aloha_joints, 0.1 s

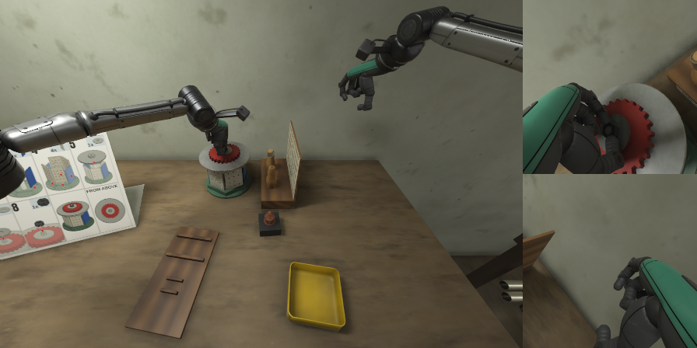R joints 112 42 -99 66 92 -58 3, 679 -261 278, 8 -8 -99, 94 34 5, 32, tips 16 14 108, 16 80 109, 6 43 74, -10 40 66, -21 39 59. L joints 99 32 -100 77 66 -57 51, 656 123 138, 1 0 -100, -100 6 -1, 6, tips 18 -31 106, 18 -62 108, 7 -43 73, -10 -40 65, -21 -39 59. Torso joints 284. Base. Head 0 36. Camera 124 0 497, 76 0 -65, 0 -100 0
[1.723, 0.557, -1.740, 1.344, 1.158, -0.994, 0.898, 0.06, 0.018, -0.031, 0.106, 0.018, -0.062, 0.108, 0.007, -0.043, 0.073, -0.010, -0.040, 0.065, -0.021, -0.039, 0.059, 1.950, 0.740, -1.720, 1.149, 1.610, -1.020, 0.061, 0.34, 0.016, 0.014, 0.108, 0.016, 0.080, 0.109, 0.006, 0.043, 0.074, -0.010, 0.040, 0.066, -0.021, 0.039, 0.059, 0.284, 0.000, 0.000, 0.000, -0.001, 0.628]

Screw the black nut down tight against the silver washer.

[1.724, 0.559, -1.740, 1.348, 1.158, -0.995, 0.900, 0.00, 0.019, -0.045, 0.099, 0.021, -0.045, 0.099, 0.007, -0.043, 0.071, -0.010, -0.040, 0.063, -0.020, -0.039, 0.056, 1.951, 0.742, -1.720, 1.152, 1.609, -1.020, 0.063, 0.33, 0.016, 0.014, 0.108, 0.015, 0.080, 0.109, 0.006, 0.043, 0.074, -0.010, 0.041, 0.065, -0.021, 0.039, 0.059, 0.284, 0.000, 0.000, 0.000, -0.002, 0.628]
